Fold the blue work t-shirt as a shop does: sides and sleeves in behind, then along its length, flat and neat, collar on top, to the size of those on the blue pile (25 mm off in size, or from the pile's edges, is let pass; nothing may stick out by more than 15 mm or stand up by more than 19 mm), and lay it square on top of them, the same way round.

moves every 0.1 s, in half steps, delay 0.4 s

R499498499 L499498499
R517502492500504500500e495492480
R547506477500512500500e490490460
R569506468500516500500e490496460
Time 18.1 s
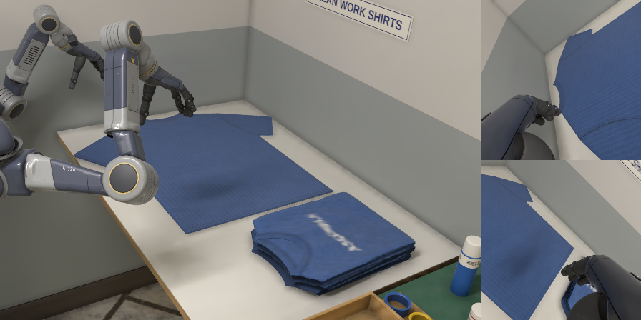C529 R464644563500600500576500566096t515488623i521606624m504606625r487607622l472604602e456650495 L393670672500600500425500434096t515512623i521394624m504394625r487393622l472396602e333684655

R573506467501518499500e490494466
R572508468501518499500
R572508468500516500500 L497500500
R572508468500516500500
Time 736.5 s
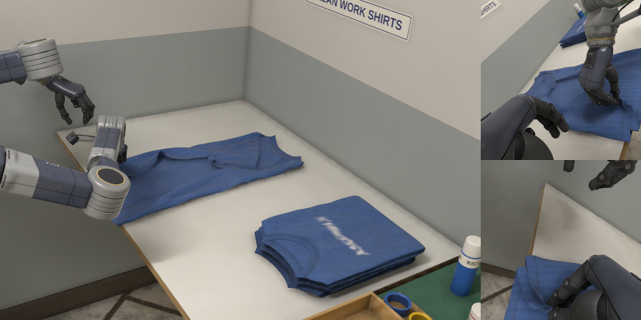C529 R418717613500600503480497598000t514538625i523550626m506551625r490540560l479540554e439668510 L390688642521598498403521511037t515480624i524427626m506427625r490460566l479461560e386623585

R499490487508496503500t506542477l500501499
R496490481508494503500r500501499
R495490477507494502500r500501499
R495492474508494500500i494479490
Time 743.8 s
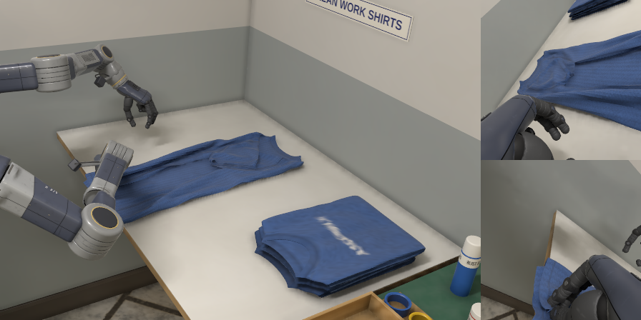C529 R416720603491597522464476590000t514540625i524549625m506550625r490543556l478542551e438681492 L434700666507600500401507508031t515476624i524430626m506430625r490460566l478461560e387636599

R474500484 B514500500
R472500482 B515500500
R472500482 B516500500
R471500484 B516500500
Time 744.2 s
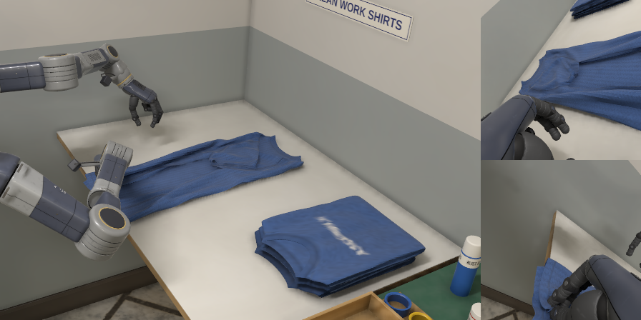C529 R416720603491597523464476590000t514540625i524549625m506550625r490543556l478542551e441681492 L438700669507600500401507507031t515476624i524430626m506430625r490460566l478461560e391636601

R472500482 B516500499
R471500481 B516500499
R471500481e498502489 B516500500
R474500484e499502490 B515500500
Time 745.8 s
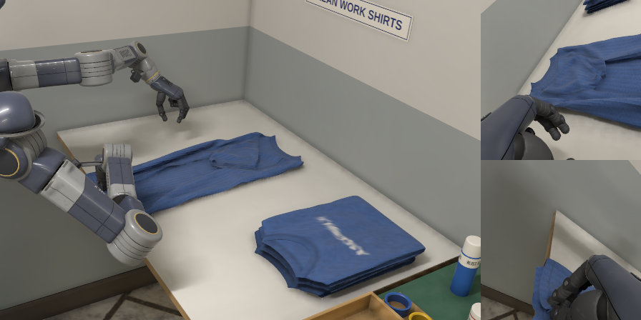C529 R417720603491597522464476590000t514540625i524549625m506550625r490543556l478542551e457686496 L457700681507600499401507508031t515476624i524430626m506430625r490460566l478461560e411636614

hold
hold
L507498490500502500500
L516498482500504500500
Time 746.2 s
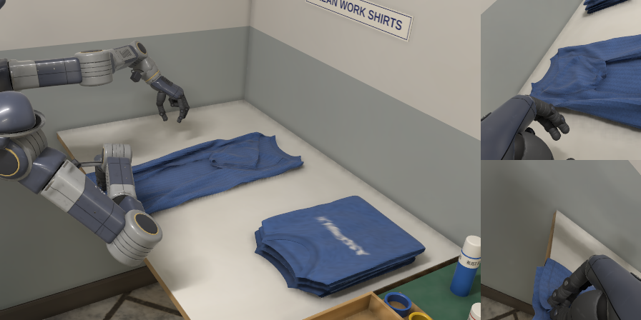C529 R416720603491597522464476590000t514540625i524549625m506550625r490543556l478542551e457686496 L457700681507600500401507508031t515476624i524430626m506430625r490460566l478461560e411636614

L522498477500506497500
L525498474500506497500
L529500473499508499500
L532500470499508499500
L532498467500508497500e503500494
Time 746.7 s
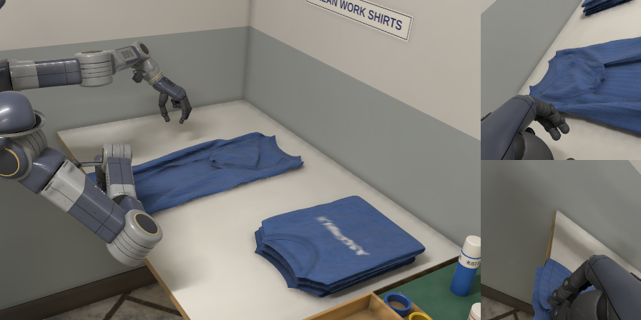C529 R416720603491597522464476590000t514540625i524549625m506550625r490543556l478542551e457686496 L460700679507600499401507510031t515476624i524430626m506430625r490460566l478461560e411637613

L534498466500510497500e500496492
L534498466500510497500
L534498466500508497500
L535500464500508497500
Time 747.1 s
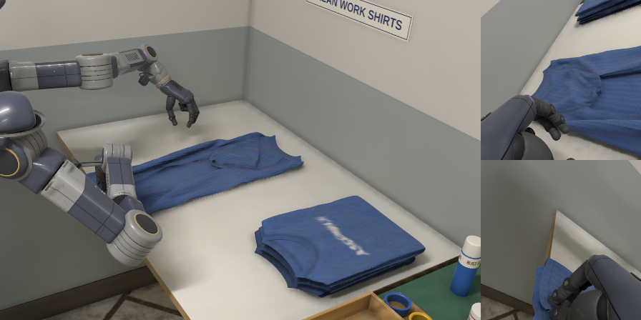C529 R416720603491597522464476590000t514540625i524549625m506550625r490543556l478542551e457686496 L467700673508600498402509515031t515476624i524430626m506430625r490460566l478461560e412638611

L535500464500510497500
L532504467499510499500
L529510467499508499500
L526516470500508497500
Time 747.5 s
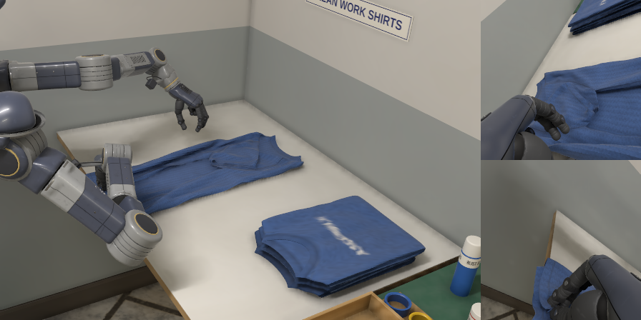C529 R416720603491597522464476590000t514540625i524549625m506550625r490543556l478542551e457686496 L475700665510599498403510522031t515476624i524430626m506430625r490460566l478461560e412638609

L528518471500508497500
L525520474500508497500
L519520477500506497500e501512510
L516516479499506496500
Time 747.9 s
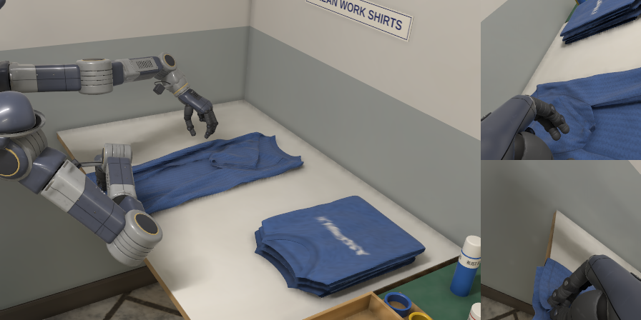C529 R416720603491597522464476590000t514540625i524549625m506550625r490543556l478542551e457686496 L482702658511599496405511529031t515476624i524430626m506430625r490460566l478461560e413640608

L513512482
L507508490500502500500
L500502494500502500500
hold
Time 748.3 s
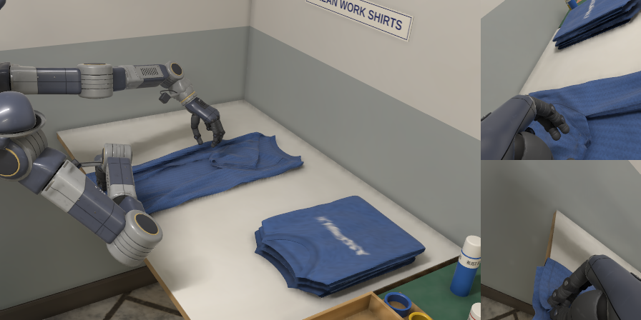C529 R416720603491597522464476590000t514540625i524549625m506550625r490543556l478542551e457686496 L488706653512599495407513534031t515476624i524430626m506430625r490460566l478461560e413643608

hold
L500498500500496500500
L500500500501490501500
L500500500500486503500
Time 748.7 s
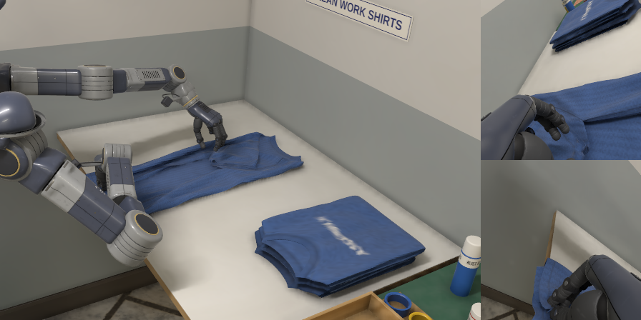C529 R416720603491597522464476590000t514540625i524549625m506550625r490543556l478542551e457686496 L490708651513599495408514536031t515476624i524430626m506430625r490460566l478461560e412644609

L501498499500484503500
L501500499500482503500
L501502499500482503500
L501504499501480504500
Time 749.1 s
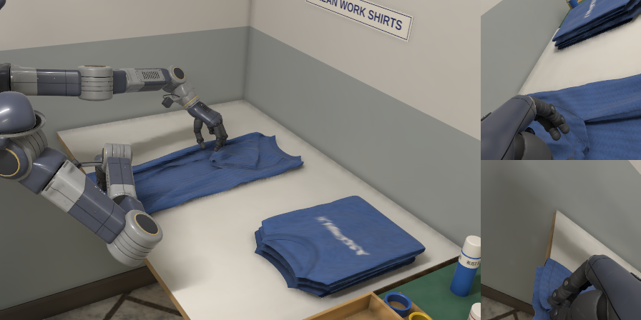C529 R416720603491597522464476590000t514540625i524549625m506550625r490543556l478542551e457686496 L490708651512599496406513531031t515476624i524430626m506430625r490460566l478461560e413644607

L503506500501480504500
L501508499501480504500
L500508500501478504500e502500484
L501508499500478503500
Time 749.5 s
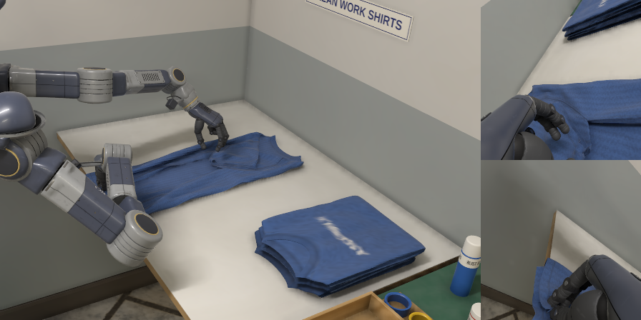C529 R416720603491597522464476590000t514540625i524549625m506550625r490543556l478542551e457686496 L491708651510599497402511518031t515476624i524430626m506430625r490460566l478461560e413644603

L503510500500478503500
L503512500501478504500
L503512500501478504500
L501514499500480503500
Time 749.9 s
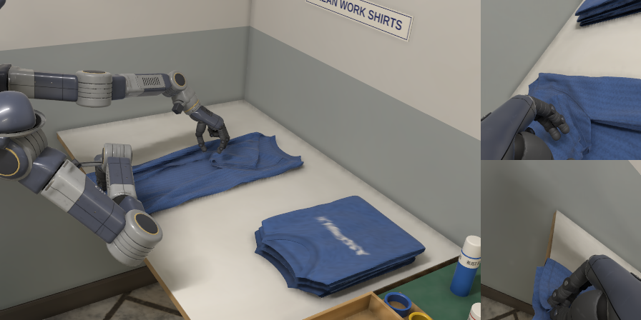C529 R417720603491597522464476590000t514540625i524549625m506550625r490543556l478542551e457686496 L491710651507600499400507502031t515476624i524430626m506430625r490460566l478461560e414645598

L501514499501482501500
L503516500501482501500
L500520500500484503500
L500522500500486503500
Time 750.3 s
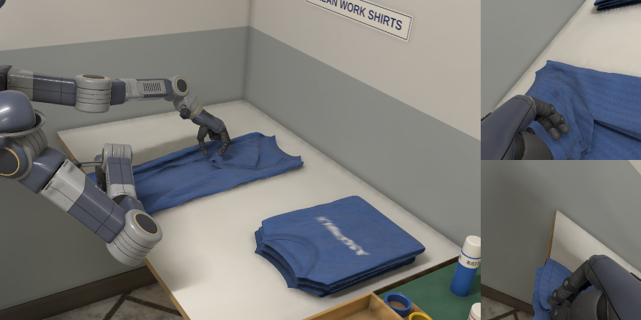C529 R417720603491597522464476590000t514540625i524549625m506550625r490543556l478542551e457685496 L492713651504600500401504486031t515476624i524430626m506430625r490460566l478461560e414647595

L500520500501488501500
L499512499
hold
L497500500
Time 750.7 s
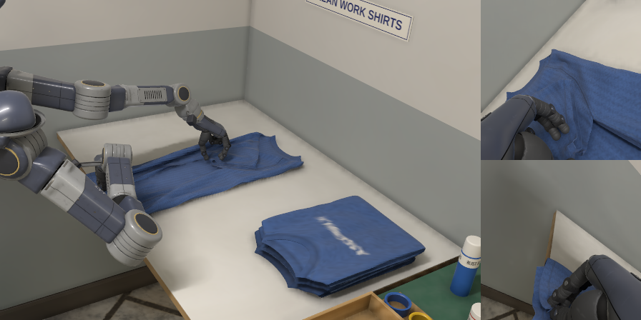C529 R416720603491597522464476590000t514540625i524549625m506550625r490543556l478542551e457685496 L493717652503600500404503473031t515476624i524430626m506430625r490460566l478461560e414650592

hold
Lt500496500i500505500m500505500
L497498500t500495500
Li500505500m500505500
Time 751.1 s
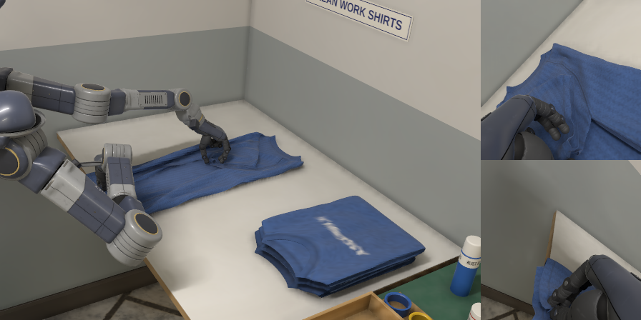C529 R416720603491597522464476590000t514540625i524549625m506550625r490543556l478542551e457685496 L493720651502600501405502469031t515476624i524430625m506430625r490460566l478461560e413652592

Lt500496500i500506500m500506500
Lt500497500i500506500
Lt500497500i500506500m500506500
Lt500497500i500506499m500506499
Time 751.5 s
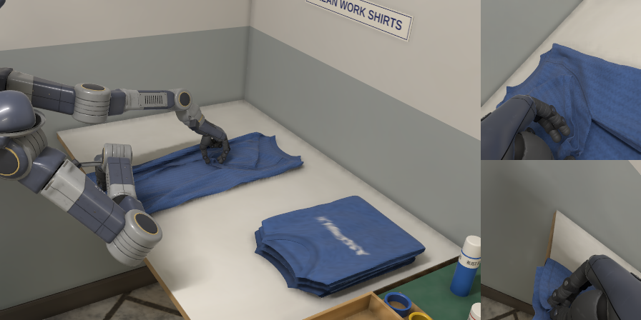C529 R416720603491597522464476590000t514540625i524549625m506550625r490543556l478542551e457685496 L493720651502600501405502469023t515473624i524434626m506434626r490460566l478461560e413653592

Lt500496500i500506499m500506499
Lt500496500i500506500m500506500
Lt500496500
Lt500496500i500505500m500505500
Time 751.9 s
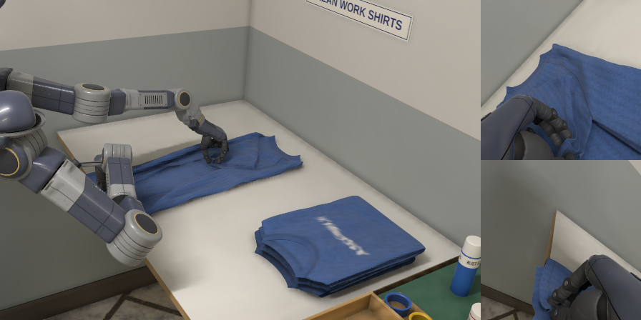C529 R416720603491597522464476590000t514540625i524549625m506550625r490543556l478542551e457685496 L493720651502600501405502469013t515469624i524440626m506440626r490460566l478461560e413653592

Lt500496500i499506499m500506499
Lt500496500i499506499m500506500
Lt500495500i499505499m500505500
Lt500494500
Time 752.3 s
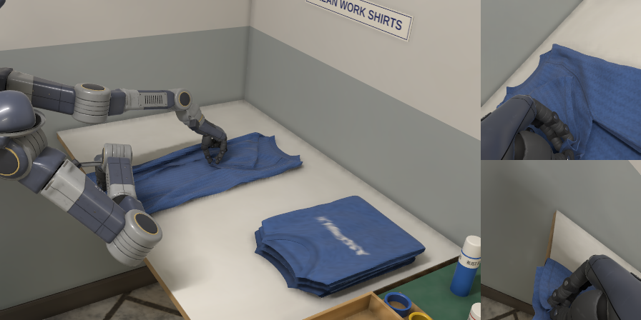C529 R416720603491597522464476590000t514540625i524549625m506550625r490543556l478542551e457685496 L493720651502600501405502469003t515465624i524446626m506447626r490460566l478461560e413653592

Lt500494499i500503499m500502499
Lt501481494i497509497m499510495r500500498l501500499
Lt503467485i495515493m497516490r500500497l501500497
Lt505458477i492520490m496521486
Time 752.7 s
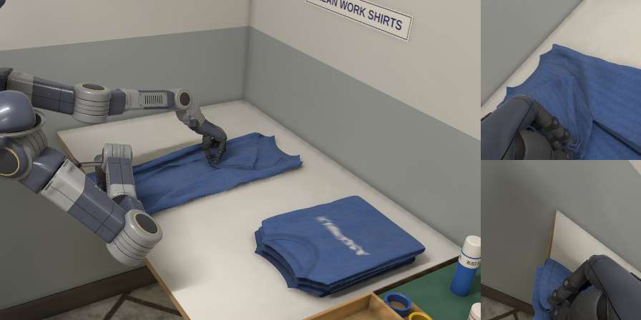C529 R416720603491597522464476590000t514540625i524549625m506550625r490543556l478542551e457685496 L493720651502600501405502469000t515464625i524450626m507451627r490460566l478461560e413653592

Li493521489r500500497l501500497
Lr500500497l501500498
Lt505459477l500500498
Lr500500497l500500498
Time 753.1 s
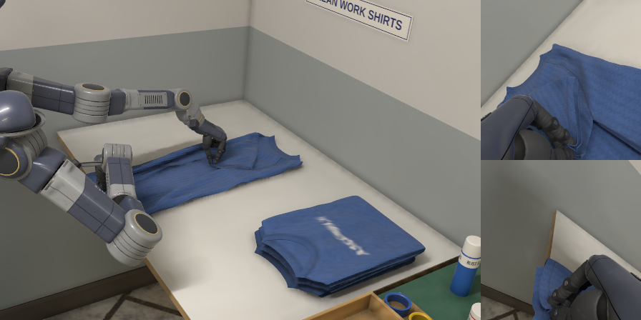C529 R416720603491597522464476590000t514540625i524549625m506550625r490543556l478542551e457685496 L493720651502600501405502469000t515462626i523450626m508451627r490460564l479461558e413653592

Ll500500498
Lr500500497l500499498
Ll500499498
Lr499499498l500499498
hold
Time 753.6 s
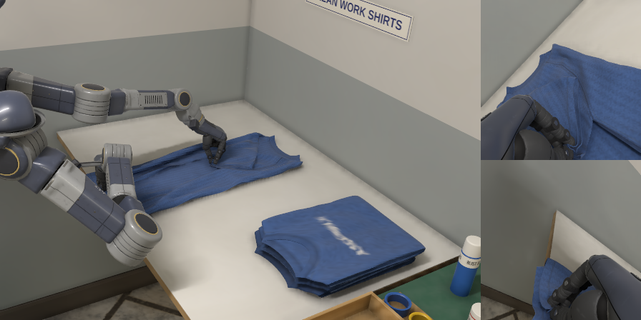C529 R416720603491597522464476590000t514540625i524549625m506550625r490543556l478542551e457685496 L493720651502600501405502469000t515462625i524451625m506451626r491460560l479461554e413653592

Ll500499499
Lr500499499
Ll500499499
L499494499r500498499
L499490496499502501500
L499488496499504501500
L500488494500504500500
L502488493501504499500
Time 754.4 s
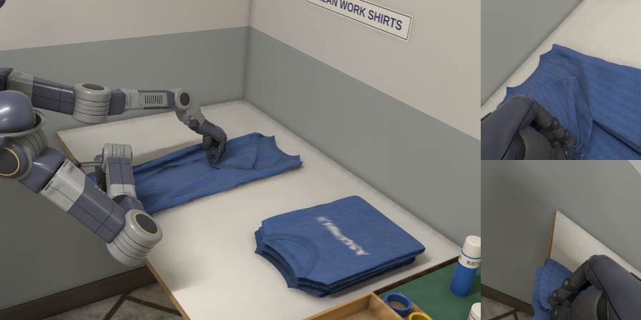C529 R416720603491597522464476590000t514540625i524549625m506550625r490543556l478542551e457685496 L493720651502600501405502469000t515462625i524451625m506451626r490459557l478458551e413653592

L500490492500506500500
L499492493500506500500
L500492494500506500500
L502494493500506500500
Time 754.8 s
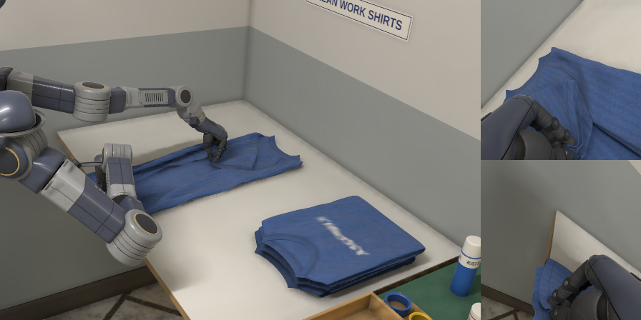C529 R416720603491597522464476590000t514540625i524549625m506550625r490543556l478542551e457685496 L494718650501600501404502472000t515462625i524451625m506451626r490457556l478458551e413652592

L502494493499506499500
L502496493499504499500
L500498494500504500500
hold
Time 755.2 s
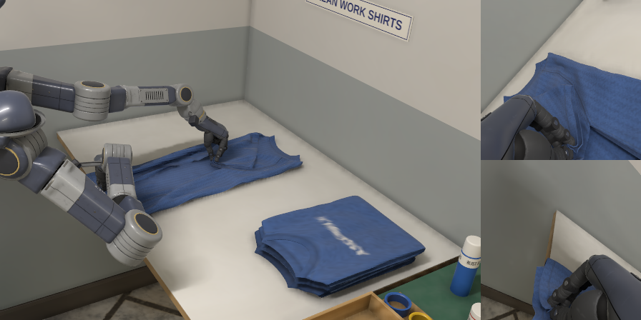C529 R416720603491597522464476590000t514540625i524549625m506550625r490543556l478542551e457685496 L495716649501600501403501476000t515462625i525451625m506451626r490457556l478458551e414651592

hold
hold
hold
hold
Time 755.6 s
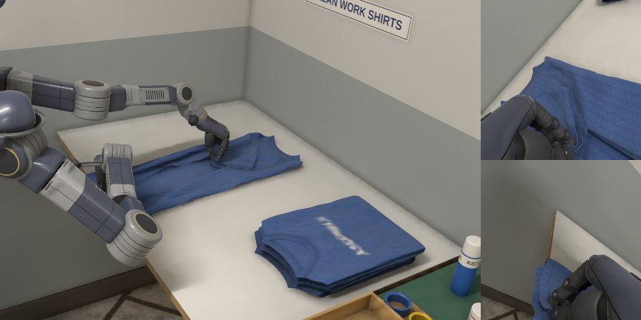C529 R416720603491597522464476590000t514540625i524549625m506550625r490543556l478542551e457685496 L495716648502600500402502479000t515461625i524451625m506451626r490457556l478458551e414650592

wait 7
L499498499
L499498496501502499500
L500500494500504497500e500494503
L499500493
L500498494500504497500
L502500493
L500502494501504499500
L499500493
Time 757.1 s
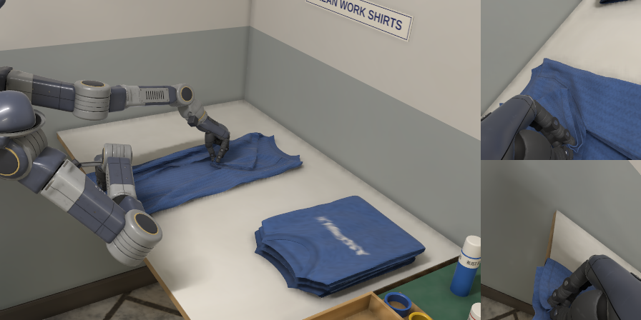C529 R416720603491597522464476590000t514540625i524549625m506550625r490543556l478542551e457686496 L496716647502600501402502481000t515461625i524451625m506451626r490457556l478458551e414650592

L499500493499504499500
L500500494500504497500
L499500496
L500500494499502499500
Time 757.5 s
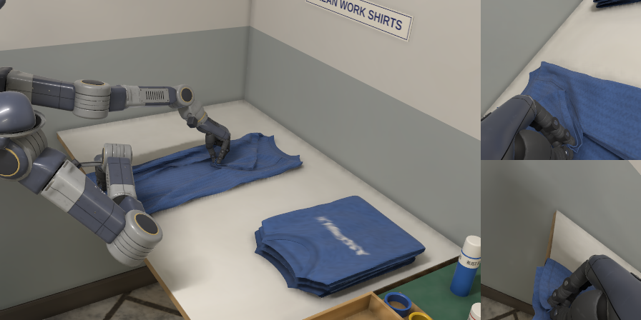C529 R416720603491597522464476590000t514540625i524549625m506550625r490543556l478542551e457686496 L496716646504600501401504483000t515461625i524451625m506451626r490457556l478458551e414650592

hold
hold
hold
hold
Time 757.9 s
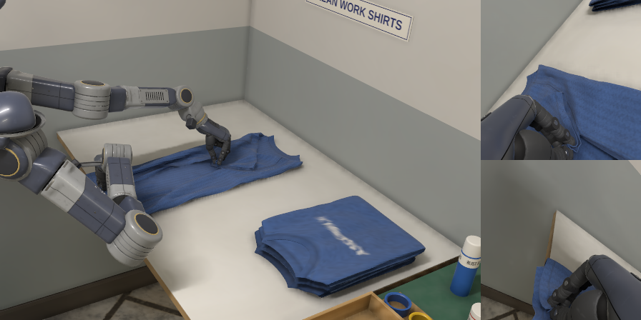C529 R416720603491597522464476590000t514540625i524549625m506550625r490543556l478542551e457686496 L497717644505600501401505486000t515461625i524451625m506451626r490457556l478458551e414650591

hold
L496498501
hold
hold
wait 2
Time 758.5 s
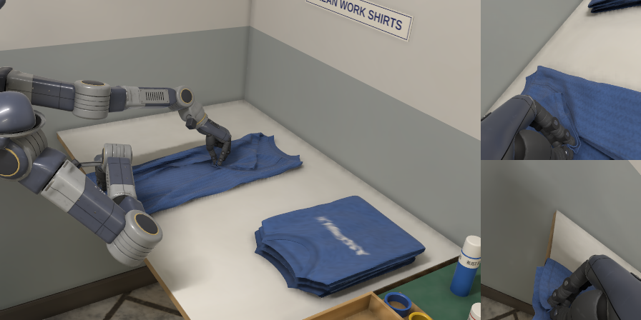C529 R416720603491597522464476590000t514540625i524549625m506550625r490543556l478542551e457686496 L497717644505600500401505486000t515461625i524451625m506451626r490457556l478458551e414650591

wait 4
L500498500
L501498501
L501498501501502499500
L504498502
L504500502
L503500503500502500500
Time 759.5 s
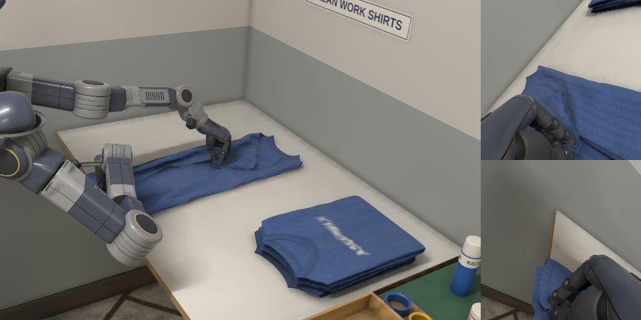C529 R416720603491597522464476590000t514540625i524549625m506550625r490543556l478542551e457686496 L497717644505600500401505486000t515461625i524451625m506451626r490457556l478458551e414650592

L504498502500502497500
L506498503500502497500
L504500502
L503500503500502500500
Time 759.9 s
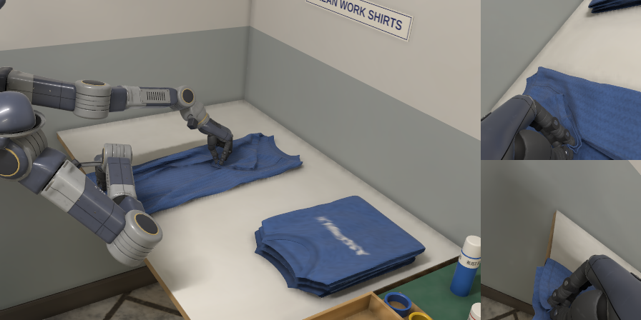C529 R416720603491597522464476590000t514540625i524549625m506550625r490543556l478542551e457686496 L499717645506600501401506487000t515461625i524451625m506451626r490457556l478458551e414650593

L504498502
L501498501
hold
hold
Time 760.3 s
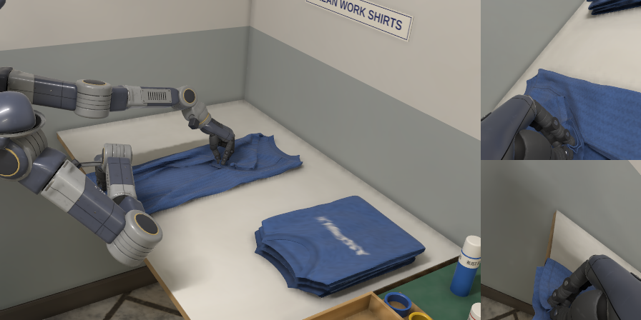C529 R416720603491597522464476590000t514540625i524549625m506550625r490543556l478542551e457686496 L500717645507600501401507489000t515461625i524451625m506451626r490457556l478458551e414651595

R497498497
R496496496 L499496499
R496494496
R496494496 L496494498
R496494496
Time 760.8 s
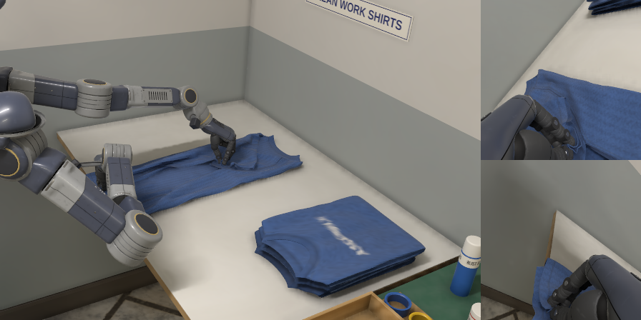C529 R416720603491597522464476590000t514540625i524549625m506550625r490543556l478542551e457686496 L501717646506600501401507489000t515461625i524451625m506451626r490457556l478458551e413651597

R495492494 L496494498
R493492493
R495492494 L496494498
R495492494 L496494498
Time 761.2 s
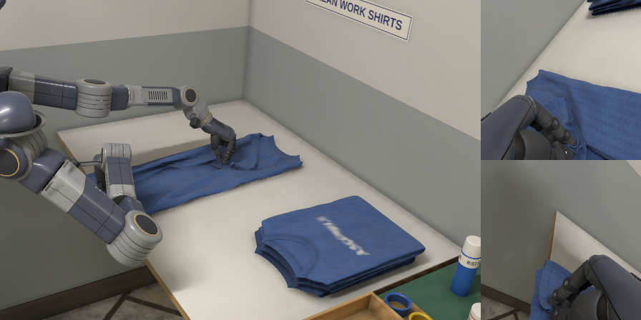C529 R416719602491597522464476590000t514540625i524549625m506550625r490543556l478542551e457686495 L501716646507600501401507489000t515461625i524451625m506451626r490457556l478458551e414651597

R495492494 L497494500
R493492493 L496494501
R493492493 L496494501
R495494494 L496494498
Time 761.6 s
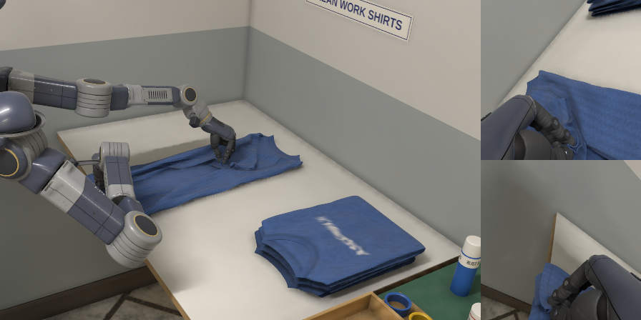C529 R415718600491597522464476590000t514540625i524549625m506550625r490543556l478542551e457685494 L501716645506600501401507489000t515461625i524451625m506451626r490457556l478458551e414650596

R494494497
R494494497 L497496497
R496496496 L497496500
R497498497 L497496500
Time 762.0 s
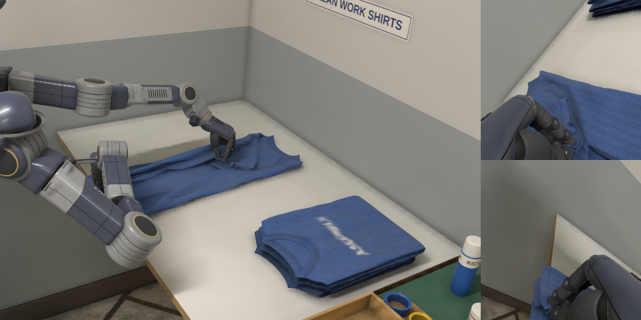C529 R415716599491597522464476590000t514540625i524549625m506550625r490543556l478542551e457685493 L500715646506600501401507489000t515461625i524451625m506451626r490457556l478458551e414650596

hold
hold
hold
hold
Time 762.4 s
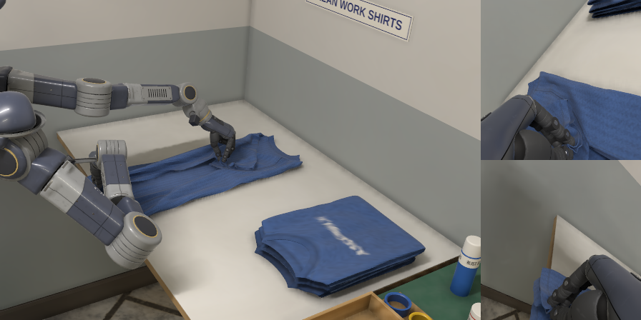C529 R414715598491597523464476590000t514540625i524549625m506550625r490543556l478542551e457685493 L500714645506600501401507489000t515461625i524451625m506451626r490457556l478458551e414650595

R497500500 L496500498
R497502500 L496502498
R496504501 L496504498500498500500
R496504501 L494504500500496503500
R496504501 L494504500500496503500
R496504501 L493504498500496503500
R496506501 L493506498500496503500
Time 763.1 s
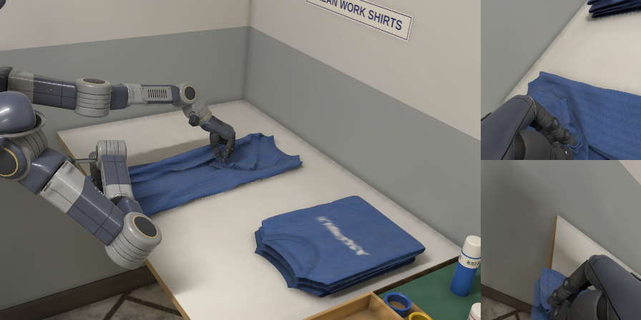C529 R414716598491597522464476590000t514540625i524549625m506550625r490543556l478542551e457685493 L500715645506600501401507489000t515461625i524451625m506451626r490457556l478458551e414650595

R494506500 L493506498500496503500
R494506500 L494506500499496501500
R496506501 L496506498499496501500
R496506501 L494506500500496503500
